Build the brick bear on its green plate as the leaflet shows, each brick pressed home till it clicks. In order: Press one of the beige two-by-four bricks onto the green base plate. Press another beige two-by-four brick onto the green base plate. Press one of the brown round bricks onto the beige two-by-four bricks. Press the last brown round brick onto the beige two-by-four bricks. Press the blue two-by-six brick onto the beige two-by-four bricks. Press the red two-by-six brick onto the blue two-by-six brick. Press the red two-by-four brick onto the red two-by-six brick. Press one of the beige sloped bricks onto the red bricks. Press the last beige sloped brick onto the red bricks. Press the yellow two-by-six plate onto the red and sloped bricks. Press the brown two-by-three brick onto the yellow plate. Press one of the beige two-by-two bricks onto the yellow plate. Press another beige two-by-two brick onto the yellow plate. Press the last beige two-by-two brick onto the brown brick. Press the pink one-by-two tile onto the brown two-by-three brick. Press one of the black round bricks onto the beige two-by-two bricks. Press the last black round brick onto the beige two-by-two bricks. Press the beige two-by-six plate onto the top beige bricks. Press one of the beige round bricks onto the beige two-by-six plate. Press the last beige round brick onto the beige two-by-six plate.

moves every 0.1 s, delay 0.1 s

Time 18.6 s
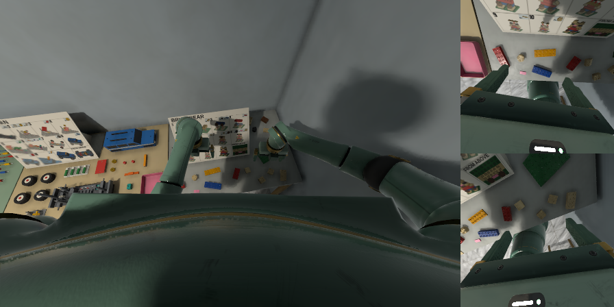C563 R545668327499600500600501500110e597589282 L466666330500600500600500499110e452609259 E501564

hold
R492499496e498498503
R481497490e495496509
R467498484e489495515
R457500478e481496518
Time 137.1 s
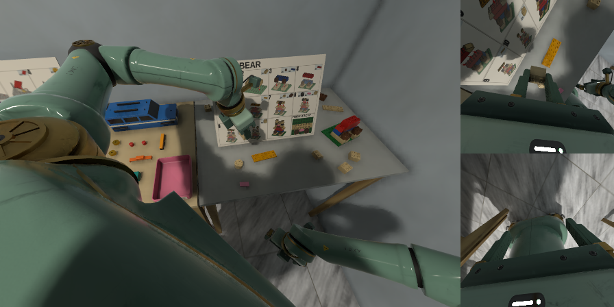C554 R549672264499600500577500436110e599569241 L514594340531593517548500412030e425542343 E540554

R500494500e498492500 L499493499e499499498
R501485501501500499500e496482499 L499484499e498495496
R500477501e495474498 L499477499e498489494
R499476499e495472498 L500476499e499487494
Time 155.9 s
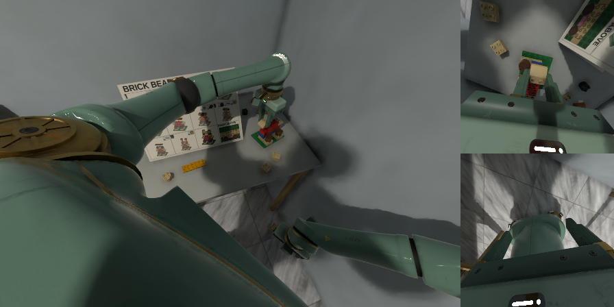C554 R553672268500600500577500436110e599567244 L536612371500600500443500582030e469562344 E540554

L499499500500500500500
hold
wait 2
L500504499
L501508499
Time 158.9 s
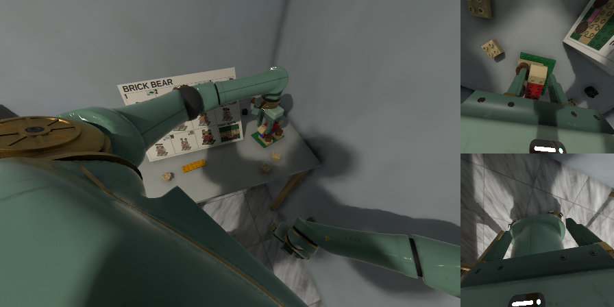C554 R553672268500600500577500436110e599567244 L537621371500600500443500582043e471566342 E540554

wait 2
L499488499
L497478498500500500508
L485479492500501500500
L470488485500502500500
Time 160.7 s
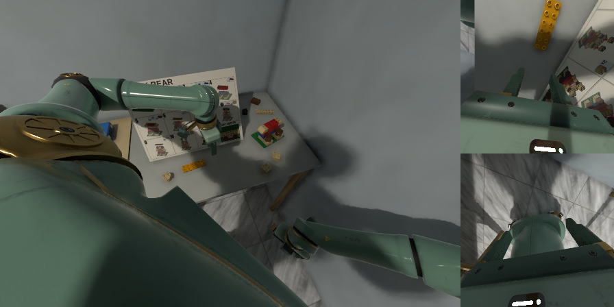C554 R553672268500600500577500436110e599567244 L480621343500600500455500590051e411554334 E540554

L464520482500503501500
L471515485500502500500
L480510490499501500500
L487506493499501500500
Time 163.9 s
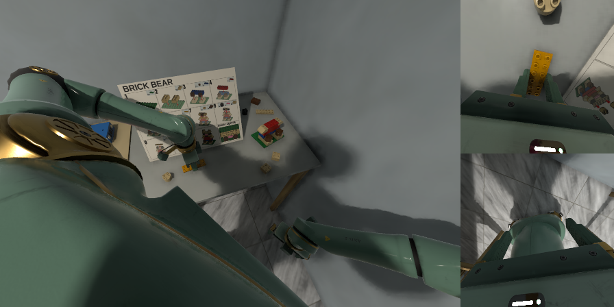C554 R553672268500600500577500436110e599567244 L463638335500600500460500592031e401548327 E540554

L514470506500499500500
L527477513500498500500
L537480519500498500500
L542478521500497500500
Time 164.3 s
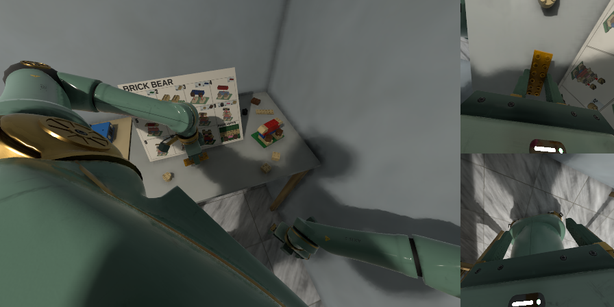C554 R553672269500600500577500436110e599567244 L469628338500600500459500591031e402547329 E540554

L543476521500497500500
L543477521500497500500e538518520
L544479522500497500500
L545481523500497500500
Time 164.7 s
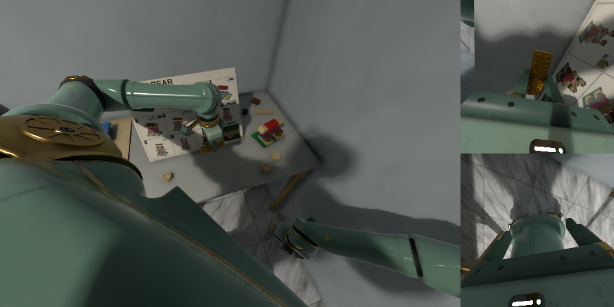C554 R553672268500600500577500436110e599567244 L486618347500600499455500589031e415557336 E540554

L546484522501497500500
L546487522501497500500
L547492523501497500500
L548496524501497499500
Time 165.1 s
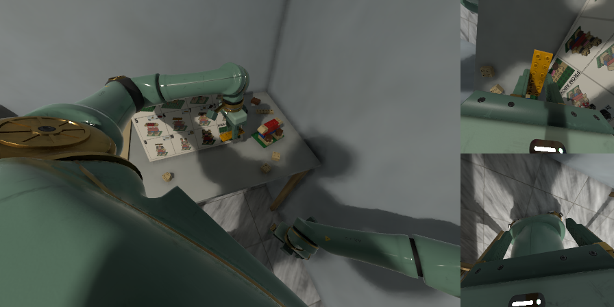C554 R553672268500600500577500436110e599567244 L505611356499600499451500587031e435561343 E540554

L548499524501497499500
L547501524501497500500
L547504524501497500500
L546505523501497499500
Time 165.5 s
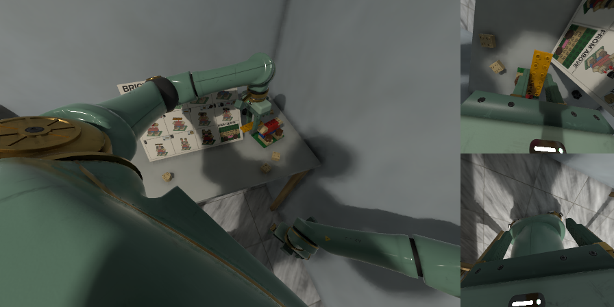C554 R553672268500600500577500436110e599567244 L523610365499600499448501585031e457562345 E540554

L539505520
L531505516502498499500
L521504511
L513503507
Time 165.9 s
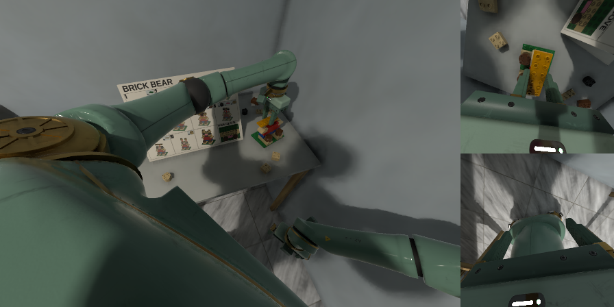C554 R553672268500600500577500436110e599567244 L542612375499600498445501583031e478560342 E540554

L506502505
L503501502
hold
hold
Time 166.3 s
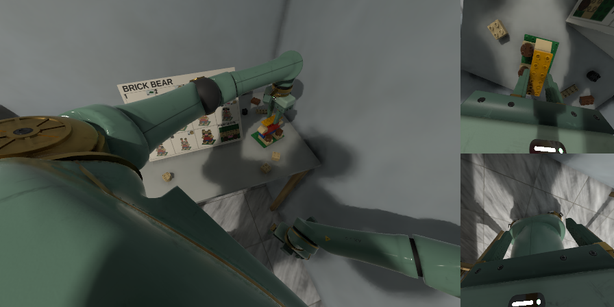C554 R553672268500600500577500436110e599567244 L546613377499600500444500583031e484559340 E540554

L499500500500499500500
hold
hold
hold
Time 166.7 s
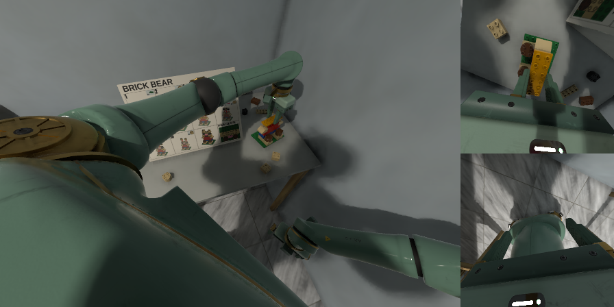C554 R553672268500600500577500436110e599567244 L546613377499600500443500582031e484559340 E540554

L500503500
L500506500
L500506500
L500504500
L499504500
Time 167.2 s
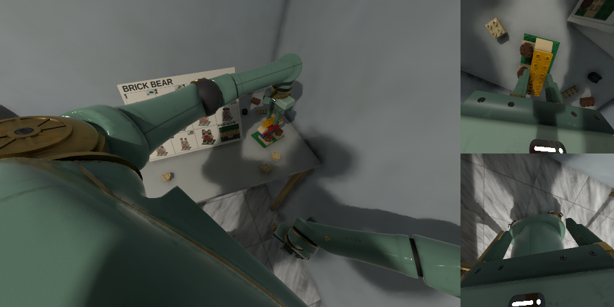C554 R553672268500600500577500436110e599567244 L546615377499600500443500582031e484560340 E540554

L499503499
L500502499
L500502499
L500505500
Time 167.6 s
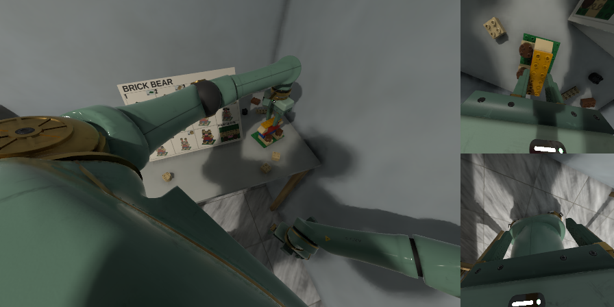C554 R553672268500600500577500436110e599567244 L546617377500600500443500582031e484561340 E540554

L500509500
L499513499
L499517499
L499519500
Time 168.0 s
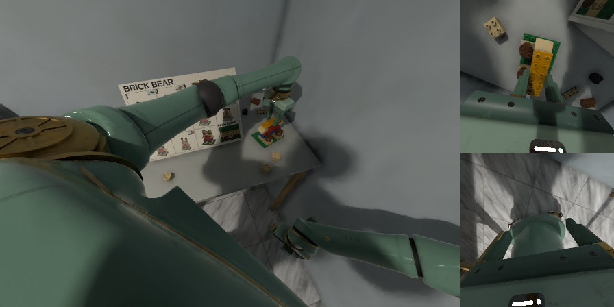C554 R553672269500600500577500436110e600567245 L546617378500600500443500582031e485561340 E540554

hold
L499511500
L499504500
L499502500
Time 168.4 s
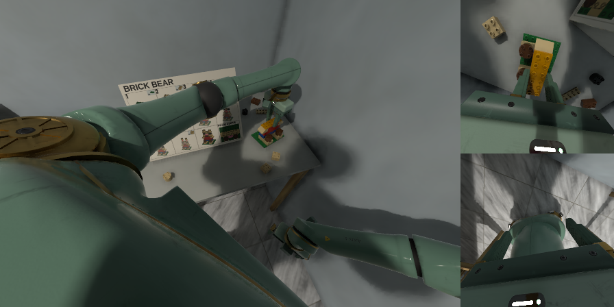C554 R553672269500600500577500436110e599567245 L546618378500600500443500582031e485561340 E540554

hold
hold
L500501499
L500500500500500500514
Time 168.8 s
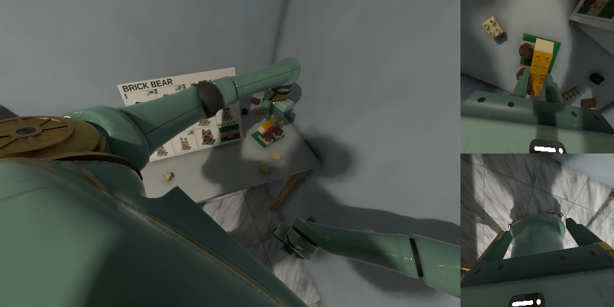C554 R553672268500600500577500436110e599567244 L546618377500600500443500582031e484561339 E540554

L500500500500500500507
hold
hold
hold
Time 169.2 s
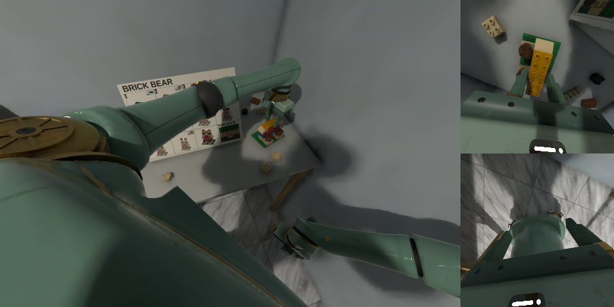C554 R553672268500600500577500436110e599567244 L546618377500600500443500582038e484561339 E540554

L499499499
hold
hold
hold
L500490500
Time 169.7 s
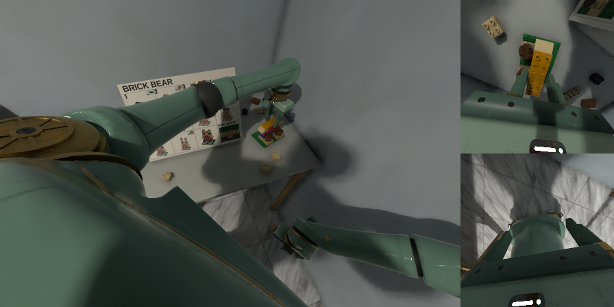C554 R553672268500600500577500436110e599567244 L546618377500600500443500582038e484561339 E540554

L498481498
L487481488
L473489477
L462492469
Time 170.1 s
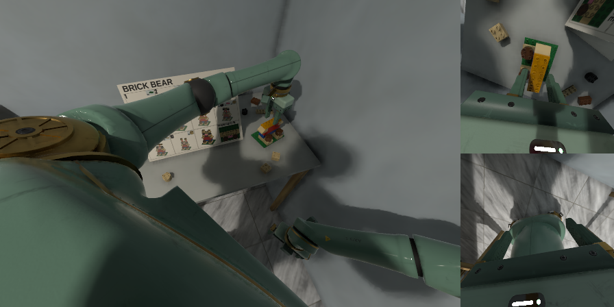C554 R553672268500600500577500436110e599567244 L542612374500600501443499582038e480561341 E540554

L458491464
L457491462
L457493462
L457495462
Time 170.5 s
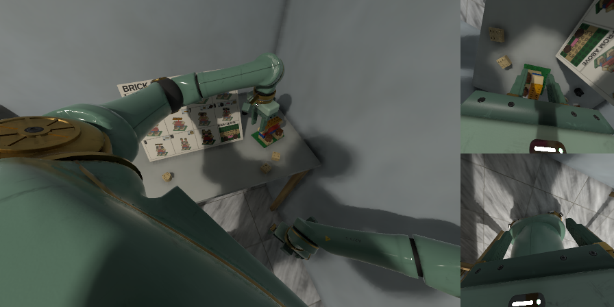C554 R553672268500600500577500436110e599567244 L526608360501600502443499582038e458562345 E540554

L457495462498500501500
L456496461
L456497462
L456499462
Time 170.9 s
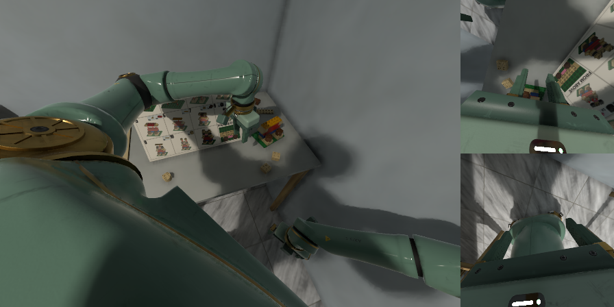C554 R553672268500600500577500436110e599567244 L508606344501600501443499582038e438559344 E540554

L458500463
L463501467
L470500474
L480500482
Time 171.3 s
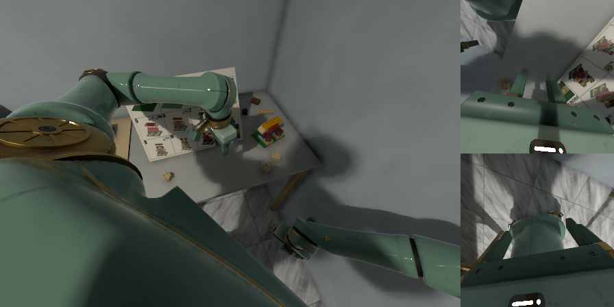C554 R553672268500600500577500436110e599567244 L492606330500600501443499583038e422555340 E540554

L488500488
L493500494
L496500497
hold
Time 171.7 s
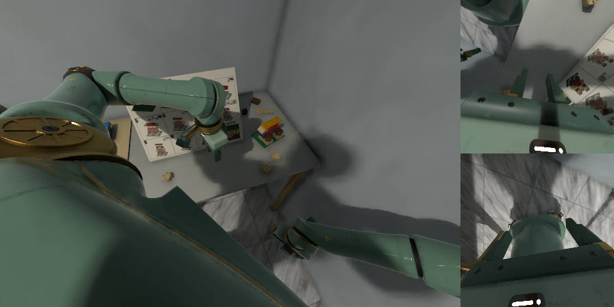C554 R553672268500600500577500436110e599567244 L488606326500600500443500582038e416553338 E540554

hold
hold
B501501498
B504502491
B509505480
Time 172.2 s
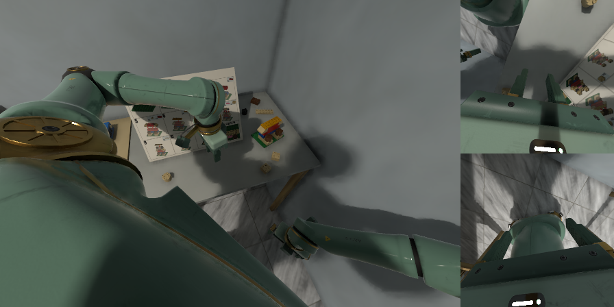C554 R553672269500600500577500436110e599567244 L487606326500600500443500582038e416553338 E540554

B514508470
B519510461
L500500500 B522511453
B525513447
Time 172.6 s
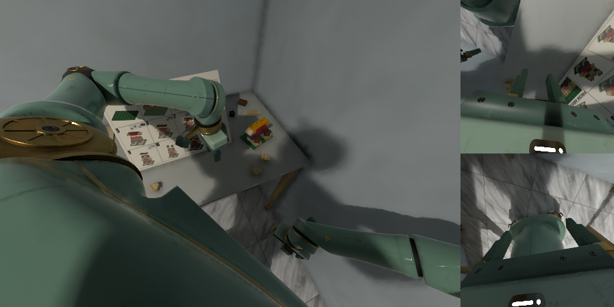C554 R553672268500600500577500436110e599567245 L487606326500600500443500582038e414553335 E540554

B528514442
B529515440
B528515441
B527514442
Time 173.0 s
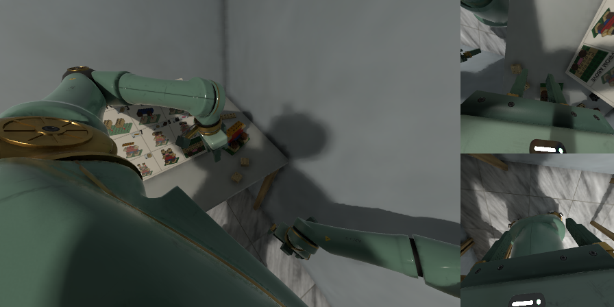C554 R553672268500600500577500436110e598567244 L487606326500600500443500582038e413553334 E540554

B526513446
B523512452
B519510459
B514508469
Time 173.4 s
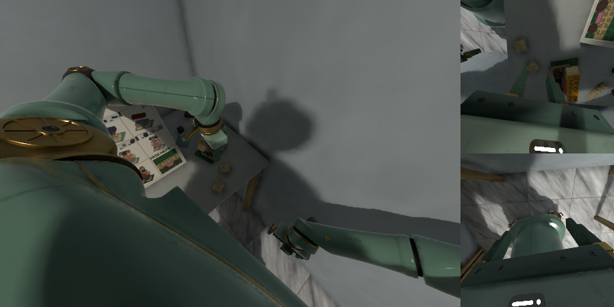C554 R553672268499600500577500436110e598567244 L487606326500600500443500582038e414553335 E540554

B510505479
B505503490
hold
hold
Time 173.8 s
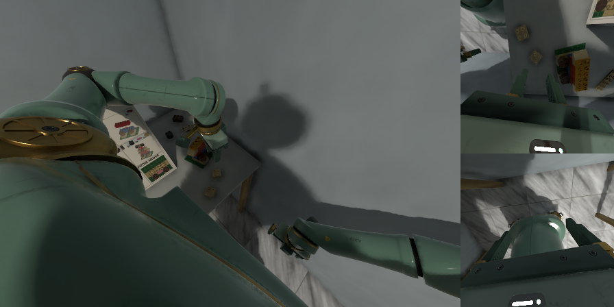C554 R553672268499600500577500436110e599567244 L487606326500600500443500582038e416553338 E540554

hold
hold
hold
Le500493502
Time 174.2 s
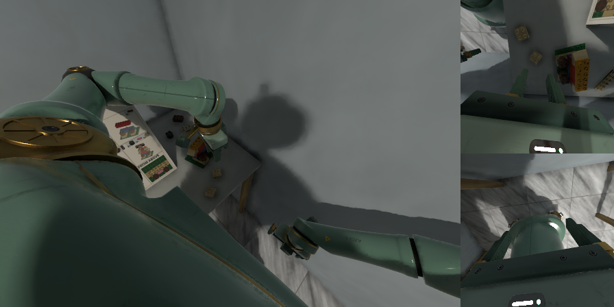C554 R553672268500600500577500436110e599567244 L487606326500600500443500582038e416553338 E540554

Le501487503
Le501483504
Le501482504
Le502483503
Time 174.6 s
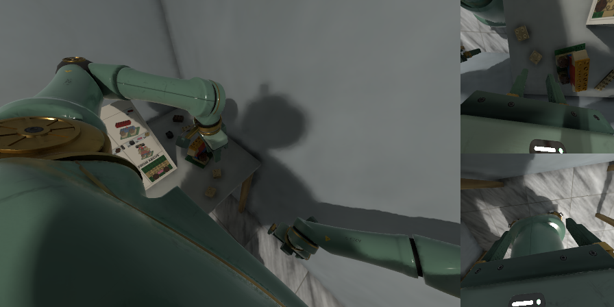C554 R553672268500600500577500436110e599567244 L487606326500600500443500582038e416548339 E540554

Le502483503
Le502483503
Le502485502
Le503484502
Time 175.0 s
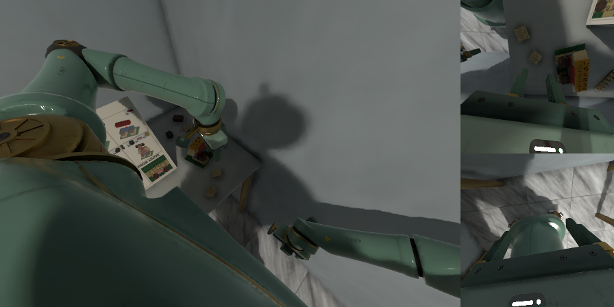C554 R553672268500600500577500436110e599567244 L487606326500600500443500582038e417541340 E540554

Le504483502
Le505483502
Le506481502
Le506479502
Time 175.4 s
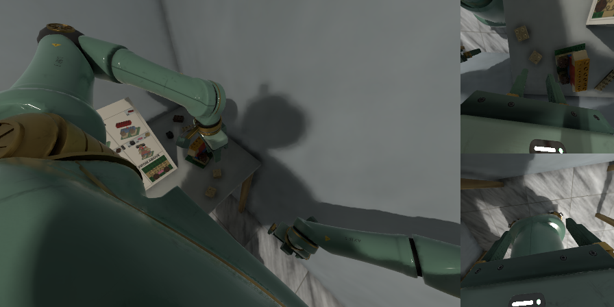C554 R553672269500600500577500436110e599567244 L488606326500600500443500582038e419534341 E540554

Le507477502
Re501499500 Le509476501
Le511477500
L499499500
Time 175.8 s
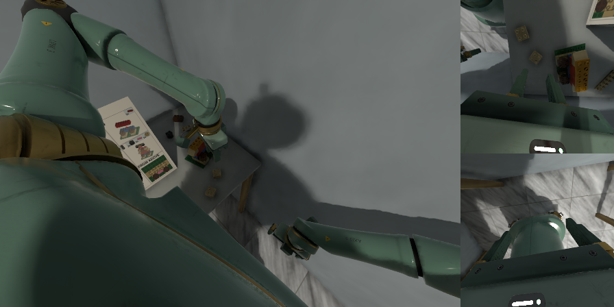C554 R553672268500600500577500436110e599567244 L487606326500600500443500582038e422525342 E540554

hold
hold
hold
hold
L496499505500495501514
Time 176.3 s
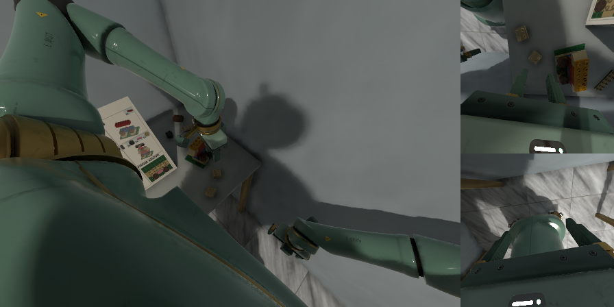C554 R553672268500600500577500436110e599567244 L487605326500600500443500582038e423521341 E540554

L492497511500490502500e489506496
L488496518501486502500e481515494
L485496521501483502500e479518492
L483496522501481503500e480515490
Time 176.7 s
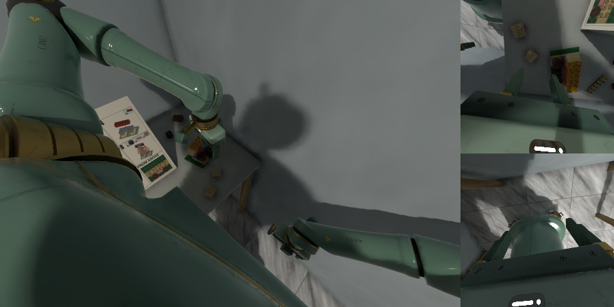C554 R553672268500600500577500436110e599566244 L484604330498600500434499575052e418524340 E540555

Re500501501 L483497522501481503500e484515492
L485497523502481503500e485514491
L484497523502481503500e489510493
L483497522502481503500e491509493
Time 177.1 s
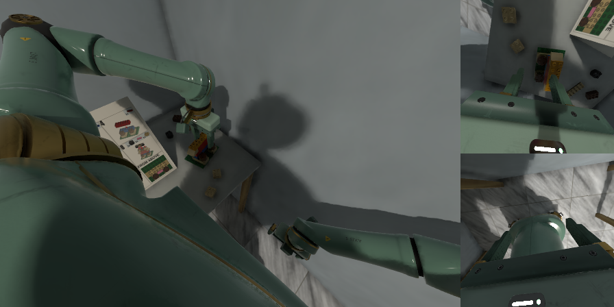C554 R553672268500600500577500436110e599566244 L478603339494600500416495554052e410531336 E540554

L484498522502481503500
L484499522503481503500
L484498523503481503500
L483498523503482503500
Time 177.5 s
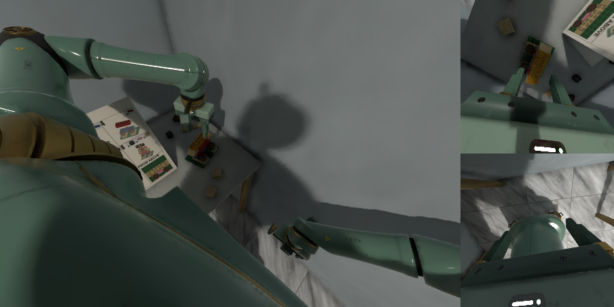C554 R553672268500600500577500436110e599567244 L471603349490600501405490529052e407534333 E540554

L484499523503482503500
L484501522503481503500
L484502522504481503500
L484503522504482503500
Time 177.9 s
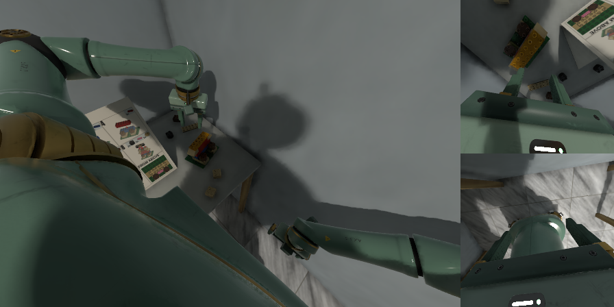C554 R553672268500600500577500436110e599567244 L464603359486599501401486501052e405534332 E540554

L484504522504482503500
L484506522504482502500
L484507522504481502500
L484508521505481503500
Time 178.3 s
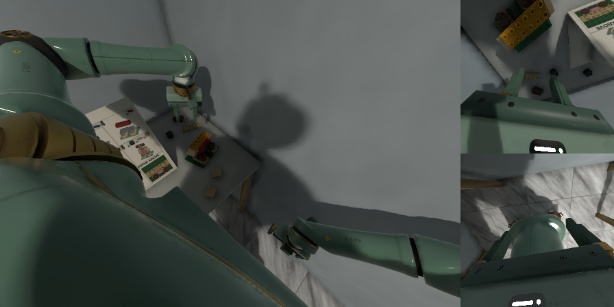C554 R553672268500600500577500436110e599567244 L458604367482598502404483478052e406535333 E540554

L485509521505482503500
L485509521505482502500
L485510520505482502500
L485511520505482502500
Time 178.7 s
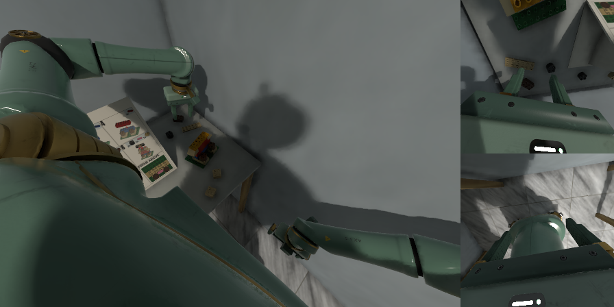C554 R553672268500600500577500436110e599567244 L451608376478597502414482452052e407535334 E540554

L486512520506482503500
L486512520506482503500
L486512519506482502500
L486513519506482502500
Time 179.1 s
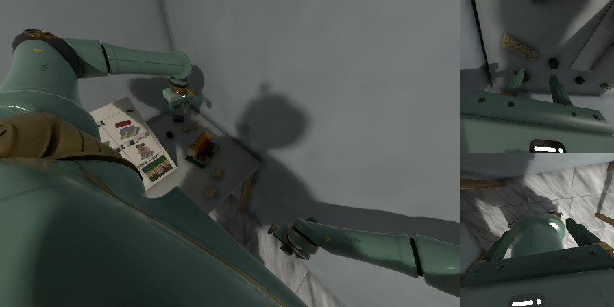C554 R553672268500600500577500436110e599567244 L445613384473596503431483429052e411536336 E540554

L486513519506482502500
L486513520507482502500
L486512520507482502500
L485512520507483502500
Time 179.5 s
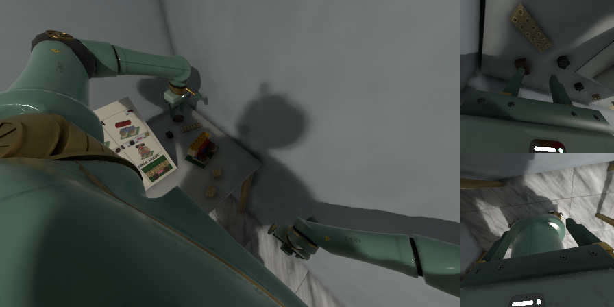C554 R553672268500600500577500436110e599567244 L438620394469595503456489411052e416537339 E540554

L486512519507483502500
L488511516506485502500
L491508512505488502500
L494505508504492501500
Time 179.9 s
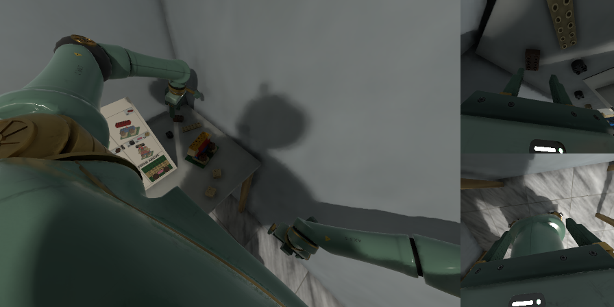C554 R553672268500600500577500436110e599567244 L433624401466594504477495403052e422540343 E540554

L496503505503496500500
L498501503502498500500
hold
L500500500
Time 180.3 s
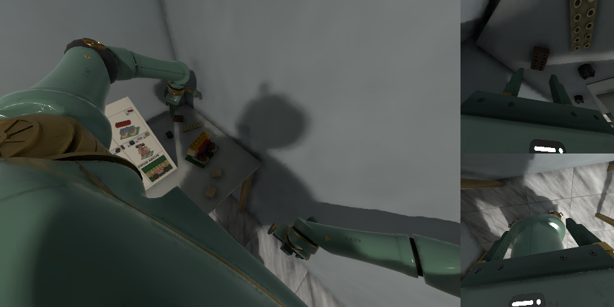C554 R553672268500600500577500436110e599567244 L431627404464593504488500401052e424541344 E540554

L500500500500500500500
hold
hold
hold
L500509499500499500500
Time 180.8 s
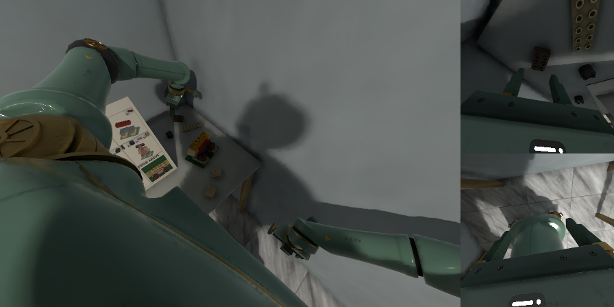C554 R553672268500600500577500436110e599567244 L431627405464593504488500401052e425541344 E540554

L500518499499498500500
L500520500
L501515500
L500510499
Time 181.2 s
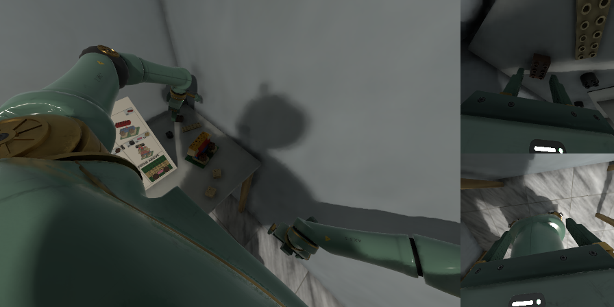C554 R553672268500600500577500436110e599567244 L431634404464593503490499401052e428545345 E540554

L500506499
hold
hold
L500499500500500500460
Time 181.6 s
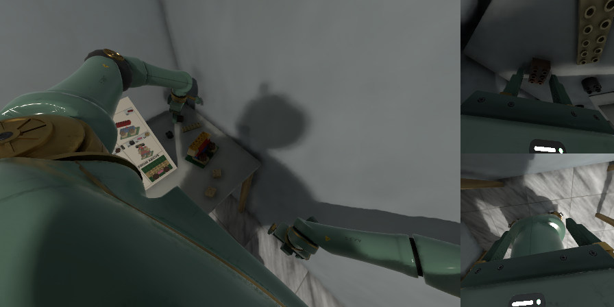C554 R553672268500600500577500436110e599567244 L431636404464593503490499401052e429546345 E540554

L500499500500500500460
L500500500500500500463
hold
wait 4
L499485499
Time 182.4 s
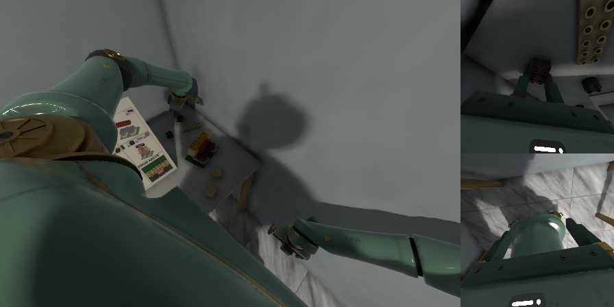C554 R553672268500600500577500436110e599567244 L431636405464593503490499401030e430547345 E540554

L501471497
L508467488500503500500
L515471478500505500500
L521472471500507500500
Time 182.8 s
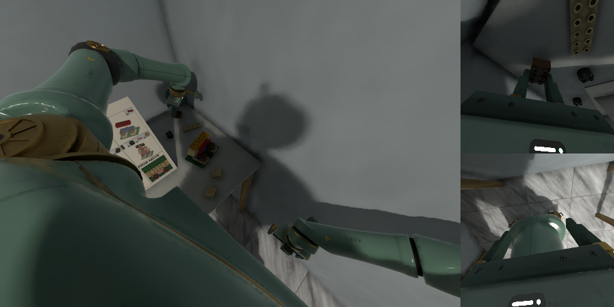C554 R553672268500600500577500436110e599567244 L431628404464593504489500401030e424541343 E540554

L523470467500507500500
L525470464499508500500
L526472463499508500500
L527476462499508500500
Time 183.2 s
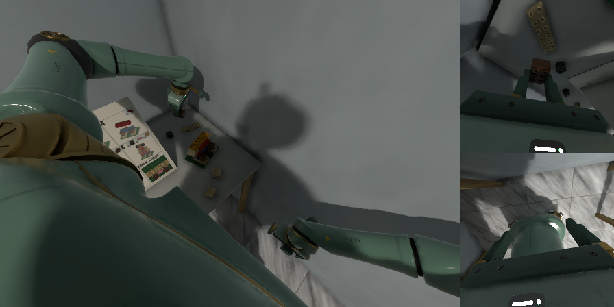C554 R553672268500600500577500436110e599567244 L442615390465593509477501403030e413536338 E540554

L528480460499508501500
L530487458499508501500
L531493458499508500500e506495504
L531499457499508500500e511494507
